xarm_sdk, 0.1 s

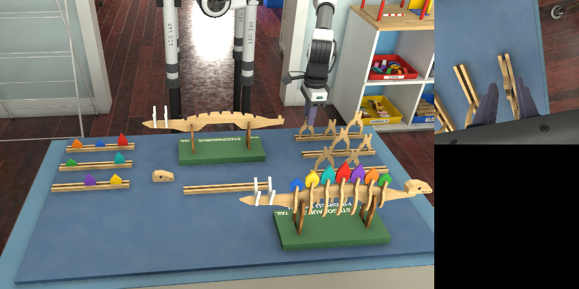R 566 280 93, 0 0 -100, -100 0 0, 25. Base. Camera 1569 -99 739, -81 7 -59, 8 100 1
arm.set_servo_cartesian([566.5, 280.5, 93.2, 180.0, 0.1, -89.7])
arm.set_gripper_position(194)
base.move(0.0, 0.0, 0.0)

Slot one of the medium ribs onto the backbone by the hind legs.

arm.set_servo_cartesian([566.5, 280.4, 93.3, 180.0, 0.1, -89.7])
arm.set_gripper_position(0)
